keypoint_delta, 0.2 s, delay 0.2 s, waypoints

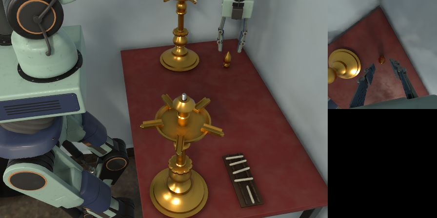R 232 649 959, 0 100 -1, 99 0 -13, 54. Base. Camera 1466, 0 71 70, 100 0 0

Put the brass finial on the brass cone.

R497553502 B500500500
